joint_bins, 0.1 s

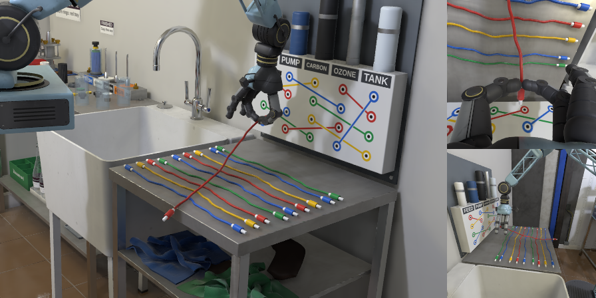R joints 7 48 25 94 -18 41 -86, 764 161 993, -1 12 -99, -33 94 12, 0, tips 0 -12 158, 30 95 176, 0 10 160, -30 95 176. Torso joints 632. Base. Camera -33 -1335 1436, 40 87 -30, 91 -40 5

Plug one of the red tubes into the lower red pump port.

123 137 127 116 128 130 131 0 128 128 128 128 128 128 128 128 128 128 128 128 128 128 128 128
